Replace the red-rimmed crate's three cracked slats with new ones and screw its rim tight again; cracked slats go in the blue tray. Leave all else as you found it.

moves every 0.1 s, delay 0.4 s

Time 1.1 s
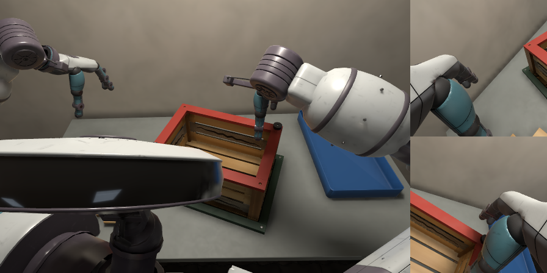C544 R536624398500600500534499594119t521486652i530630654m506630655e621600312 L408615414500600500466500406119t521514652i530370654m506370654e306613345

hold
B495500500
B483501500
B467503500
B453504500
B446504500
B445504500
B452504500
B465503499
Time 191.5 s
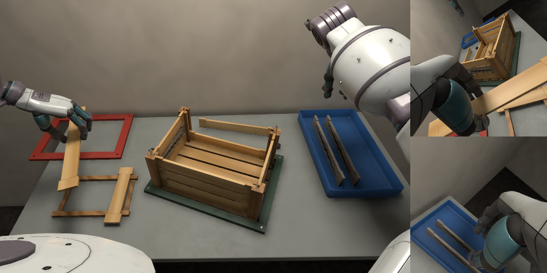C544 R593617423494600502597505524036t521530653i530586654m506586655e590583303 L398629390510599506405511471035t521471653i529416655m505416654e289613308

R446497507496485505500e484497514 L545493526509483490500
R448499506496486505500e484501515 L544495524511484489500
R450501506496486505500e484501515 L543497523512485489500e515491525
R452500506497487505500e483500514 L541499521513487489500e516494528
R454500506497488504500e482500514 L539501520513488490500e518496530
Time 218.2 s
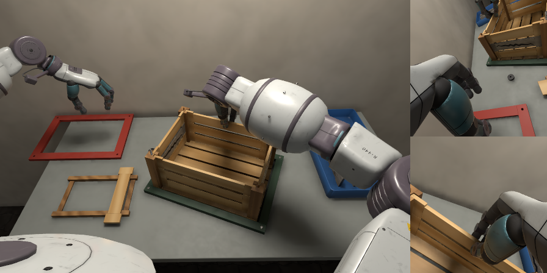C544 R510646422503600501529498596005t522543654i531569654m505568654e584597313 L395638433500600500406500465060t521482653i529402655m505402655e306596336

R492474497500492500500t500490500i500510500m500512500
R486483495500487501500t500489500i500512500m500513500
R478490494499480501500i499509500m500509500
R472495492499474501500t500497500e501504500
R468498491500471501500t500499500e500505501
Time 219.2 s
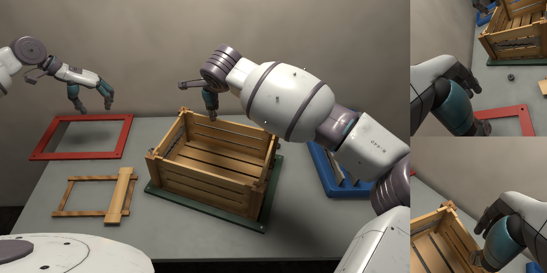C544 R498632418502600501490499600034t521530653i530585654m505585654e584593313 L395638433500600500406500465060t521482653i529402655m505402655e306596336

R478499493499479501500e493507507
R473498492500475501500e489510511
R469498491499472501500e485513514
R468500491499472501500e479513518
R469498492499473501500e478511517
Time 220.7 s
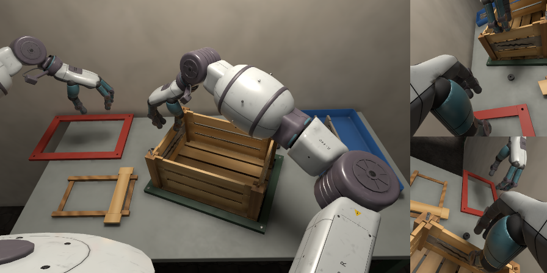C544 R462638409500600500406500535035t521530653i530586654m505585654e568609327 L395638433500600500406500465060t521482653i529402655m505402655e306596336

R500510500t500505500i500495500m500496500
R500516500t500505500
R500518500t500505500i500495500m500496500
R499518500t500504500i500495500m500496500
R500513500500500499500t500504500i500495500m500496500e500503500
R500507500t500504500i500495500m500496500e500500500
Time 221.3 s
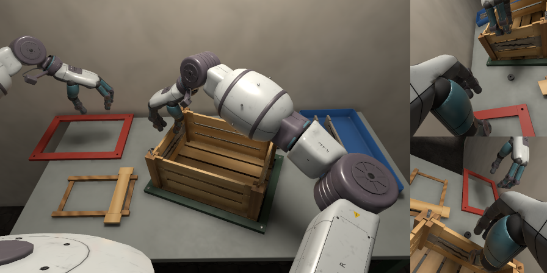C544 R462641409500600500407500536032t521532653i530584655m506584654e568611327 L395638433500600500406500465060t521482653i529402655m505402655e306596336

Rt500504500i500495500m500495500e500498500
Rt500504500i500495500m500495500
Rt500504500i500495500m500495500
Rt500504500i500495500m500495500
Rt500504500i500495500m500495500
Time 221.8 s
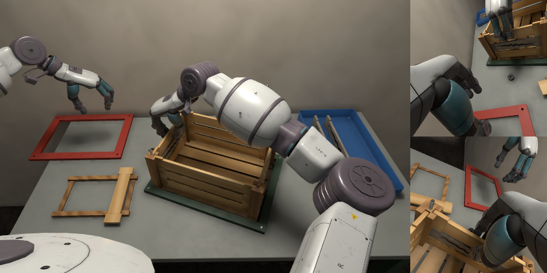C544 R462649409500600500407500536017t522539653i530576655m506577654e569614327 L395638433500600500406500465060t521482653i529402655m505402655e306596336

Rt499505500i500498500m500495500
Rt500501499i500498499m501500500
Rt500507498i500494498m500499499
R500499500t501514495i500490496m500496497
R500494500t502518494i500487495m500494497
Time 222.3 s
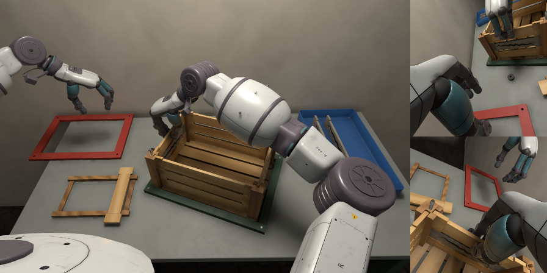C544 R462648409500600500407500536005t522544654i530570655m505570655e569614327 L395638433500600500406500465060t521482653i529402655m505402655e306596336

R500487500
R500477500
R500469500
R500464500e498480501
R500464500e497478501
R498468502500501500500e495481502
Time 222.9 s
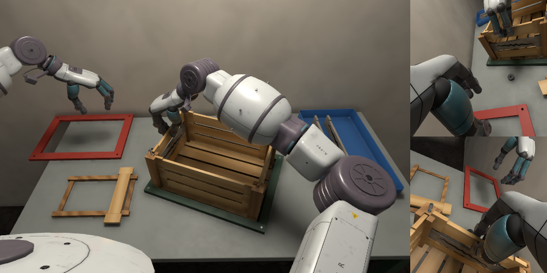C544 R462645409500600500407500536003t522546653i531568655m506569654e568613327 L395638433500600500406500465060t521482653i529402655m505402655e306596336

R495474506500503500500e491483504
R489487513500507500500
R483496521500511500500
R476507529500515500500
R471512535500518500500
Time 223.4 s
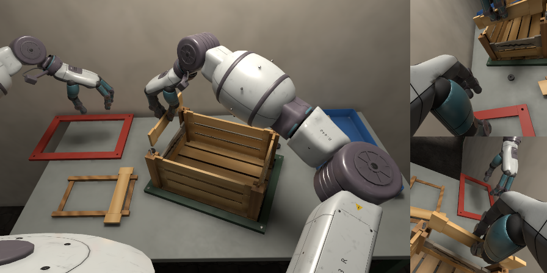C544 R462628409500600500407500537003t522546653i531568655m506569654e567604328 L395637433500600500406500465060t521482653i529402655m505402655e306596336

R468517538501520500500e467491515
R469521538501520500500
R473527533501518500500
R478535527501515500500
R485543519502510500500e484514507
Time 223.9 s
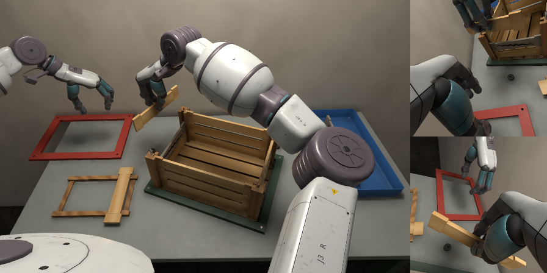C544 R451628423500600499419501558003t522546653i531568655m506569654e556599334 L395638433500600500406500465060t521482653i529402655m505402655e306595336

R492549510502505500500e492519505
R497551504501502500500e499523502
R499551500e501526501
R500547500e502525500
R500540500e502521499
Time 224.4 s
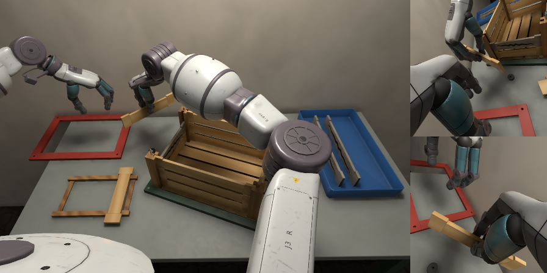C544 R440645438500600499436501577003t522546653i531568655m506569654e541601341 L394638433500600500406500465060t521482653i529402655m505402655e306596336

R500529499
R500518499
R500509499
hold
hold
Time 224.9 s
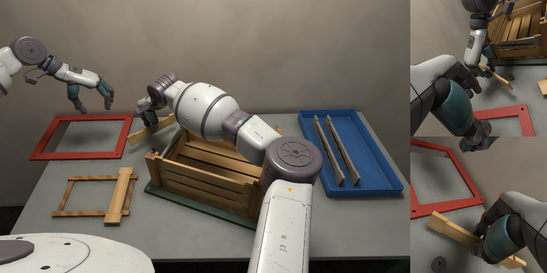C544 R440669438500600499437501577003t522546653i531568655m506569654e541613341 L395638433500600500406500465060t521482653i529402655m505402655e306596336

R501502500
R501506501500501500500
R501510501500501501500
R500511501
R500510500500500501500
R500508500500501501500
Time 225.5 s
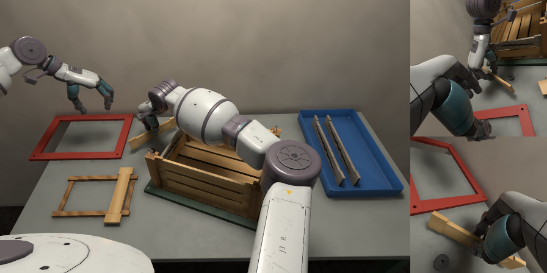C544 R440673438500600500437500577003t522546653i531568655m506569654e541616341 L395638433500600500406500465060t521482653i529402655m505402655e306596336

R501505500
hold
hold
hold
R500500500t501509498i499494498m500497499
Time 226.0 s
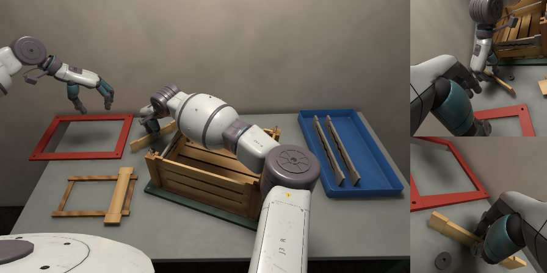C544 R440678439498600500438499578003t522546653i531568655m506569654e541619341 L395638433500600500406500465060t521482653i529402655m505402655e306596336

R500501500t499500500i500499500m500499500
Rt500499500i500501500m500501500
R500499500
R500494500t500500499i500501500m500502500
R500487500t500499500i500501500
R500478500t500495500i500505500m500505500e502486500
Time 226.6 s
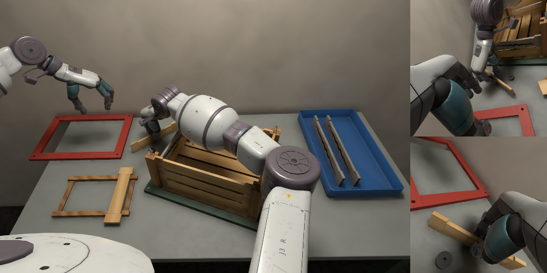C544 R440678439498600500438499579005t522544654i531569655m505570654e541620341 L395638433500600500406500465060t521482653i529402655m505402655e306596336

R501470498500499500500t500491500i500510500m500508500e503482500
R504464494500496500500t500490500i500512500m500511500e509481497
R509461489500494500500t500491500i499511500m500510500e514482495
R516460481500490500500e522484492
R520462475500487500500
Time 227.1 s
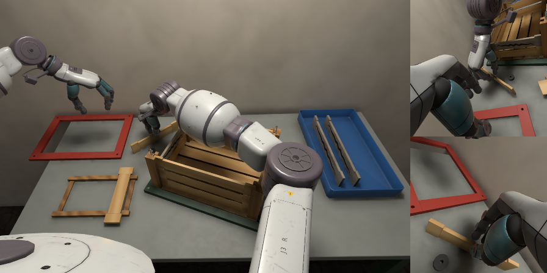C544 R440672438498600500438499579012t522541653i531573655m505574654e542617341 L395638433500600500406500465060t521482653i529402655m505402655e306596336

R521471475499486499500
R519481477499488499500
R514491482499490500500
R511497486499492500500
R514498482499490500500e514502493
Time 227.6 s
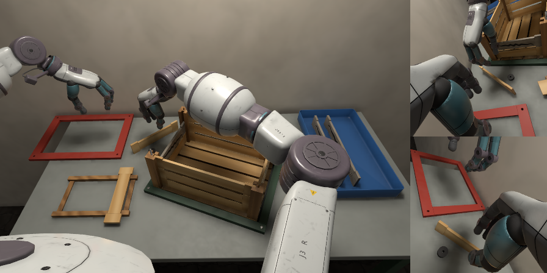C544 R447652429499600501426498568034t522531653i530585655m505585654e551608337 L395638433500600500406500465060t521482653i529402655m505402655e306596336

R519495476500487499500
R523492473500486499500
R521494475499487500500
R515503481499490500500
R509513489499494500500
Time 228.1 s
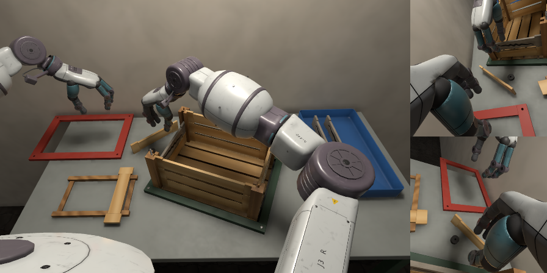C544 R454648419500600500415499552034t522530653i530586655m505585654e560609333 L394638433500600500406500465060t521482653i529402655m505402655e306596336

R503518495499497499500
R502516499e502505499
R500509500
hold
hold
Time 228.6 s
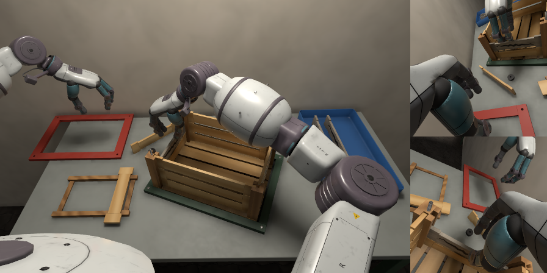C544 R462649409500600501407500537034t522530653i530586655m505585654e569613327 L395638433500600500406500465060t521482653i529402655m505402655e306596336

hold
hold
hold
R500504500t500503500i500497500m500498500 L502502496500501500500t501499500i500501500m500501500
R500509500t500506500i500494500m500495500 L504504491500502500500
R500516500i500494500 L508508484500503500500
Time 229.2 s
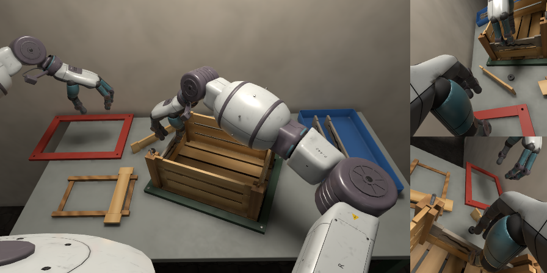C544 R462652409501600500407500536034t522530653i530586655m505585654e569614327 L395637433500600500406500465060t521482653i529402655m505402655e306596336

R500518500500500501500t500505500i500494500m500495500 L512512476500504500500
R500517499t500504500i500494500m500495500 L516515469500506500500
R501513499t500504500i500494500m500495500 L518517464499507500500
Rt500504500i500494500m500495500 L519517463499507500500
R500502500t500504500i500494500m500495500 L517516466500506499500
Rt499504500i500493500m500495500 L513513473500505499500
